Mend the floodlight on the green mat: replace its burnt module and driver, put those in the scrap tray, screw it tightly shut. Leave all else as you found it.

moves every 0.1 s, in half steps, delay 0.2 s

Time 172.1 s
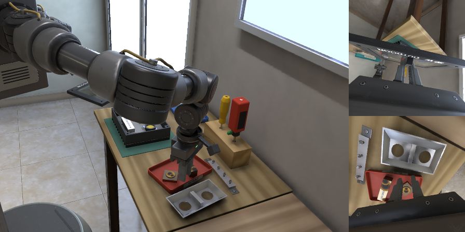C530 R519654425500600500444500417022e490562377 L434636538570558458551500586011e347594618

R525502464498536499500
R521502466500532500500
R516502475500526500500
R513502482500518500500
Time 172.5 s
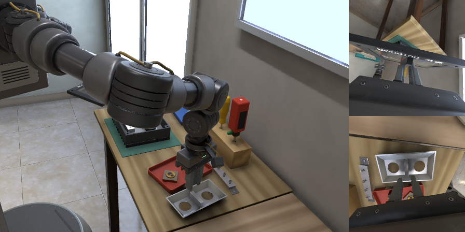C530 R525655416499600500422500437022e488563374 L434636538570558458551500586011e347594618

R507500492
R502500497
hold
hold
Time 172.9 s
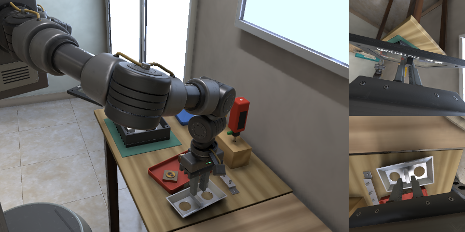C530 R526655414499600500417500444022e488563374 L434636538570558458551500586011e347594618

hold
hold
hold
R499498502500502500500
R501498503
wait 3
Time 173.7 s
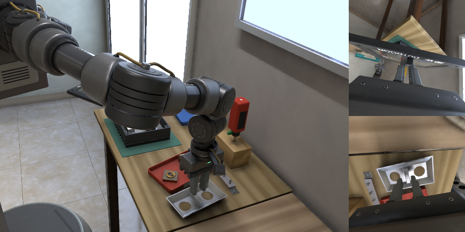C530 R526655414499600500417500444022e488563374 L434636538570558458551500586011e347594618

R499514497
R499526497499500497500
R498534499
R500532500
